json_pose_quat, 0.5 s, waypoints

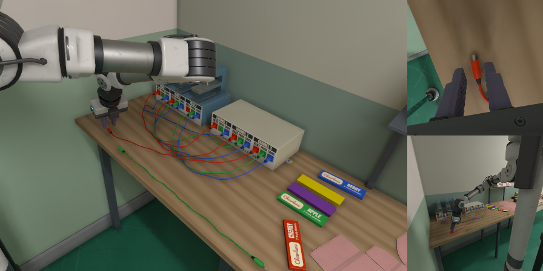R 563 281 41, 6 35 -93, 99 -16 0, 23. Base. Camera 152 -550 631, 61 55 -58, 70 -71 6
{"arm": {"position": [0.563, 0.281, 0.041], "rotation": [0.117, -0.750, -0.635, -0.140], "gripper": 0.023}, "base": [0.000, 0.000, 0.000]}

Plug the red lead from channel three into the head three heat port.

{"arm": {"position": [0.562, 0.280, 0.017], "rotation": [0.117, -0.752, -0.634, -0.140], "gripper": 0.000}}
